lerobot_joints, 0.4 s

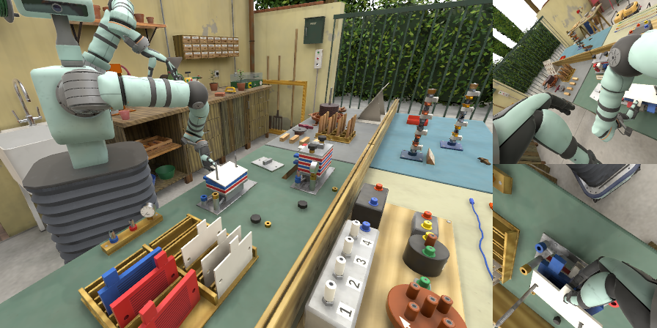R joints 89 17 -118 86 -143 120 130, 404 -189 110, 19 -98 0, 0 0 -100, 1, tips 11 34 105, 17 47 105, 1 47 105. L joints 146 38 -85 120 -104 96 -97, 283 -46 452, -1 1 -100, -100 -3 1, 81, tips 13 10 103, 18 -89 104, 3 -90 105. Torso joints 318. Base. Camera 106 -1010 537, 43 79 -44, 87 -49 -3
{"right_j1.pos": 89.0, "right_j2.pos": 17.0, "right_j3.pos": -117.6, "right_j4.pos": 86.1, "right_j5.pos": -143.0, "right_j6.pos": 120.2, "right_j7.pos": 130.2, "right_grip.pos": 1, "right_thumb_x.pos": 11.4, "right_thumb_y.pos": 33.7, "right_thumb_z.pos": 105.1, "right_index_x.pos": 17.5, "right_index_y.pos": 46.8, "right_index_z.pos": 105.0, "right_middle_x.pos": 0.7, "right_middle_y.pos": 47.2, "right_middle_z.pos": 105.0, "left_j1.pos": 145.6, "left_j2.pos": 37.9, "left_j3.pos": -85.5, "left_j4.pos": 119.9, "left_j5.pos": -103.9, "left_j6.pos": 95.8, "left_j7.pos": -97.0, "left_grip.pos": 100, "left_thumb_x.pos": 12.7, "left_thumb_y.pos": 10.3, "left_thumb_z.pos": 103.3, "left_index_x.pos": 17.8, "left_index_y.pos": -89.1, "left_index_z.pos": 104.2, "left_middle_x.pos": 3.4, "left_middle_y.pos": -89.6, "left_middle_z.pos": 105.2, "t1.pos": 317.9, "forward.pos": 0.0, "left.pos": 0.0, "turn_left.pos": 0.0}

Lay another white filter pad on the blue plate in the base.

{"right_j1.pos": 88.7, "right_j2.pos": 17.7, "right_j3.pos": -117.0, "right_j4.pos": 86.6, "right_j5.pos": -143.1, "right_j6.pos": 119.5, "right_j7.pos": 130.5, "right_grip.pos": 0, "right_thumb_x.pos": 12.7, "right_thumb_y.pos": 39.3, "right_thumb_z.pos": 101.8, "right_index_x.pos": 17.4, "right_index_y.pos": 44.5, "right_index_z.pos": 104.3, "right_middle_x.pos": 3.2, "right_middle_y.pos": 44.1, "right_middle_z.pos": 103.2, "left_j1.pos": 145.6, "left_j2.pos": 37.9, "left_j3.pos": -85.5, "left_j4.pos": 119.9, "left_j5.pos": -103.9, "left_j6.pos": 95.8, "left_j7.pos": -97.0, "left_grip.pos": 100, "left_thumb_x.pos": 12.7, "left_thumb_y.pos": 10.3, "left_thumb_z.pos": 103.3, "left_index_x.pos": 17.8, "left_index_y.pos": -89.1, "left_index_z.pos": 104.2, "left_middle_x.pos": 3.4, "left_middle_y.pos": -89.6, "left_middle_z.pos": 105.2, "t1.pos": 317.8, "forward.pos": 0.1, "left.pos": 0.1, "turn_left.pos": 0.0}
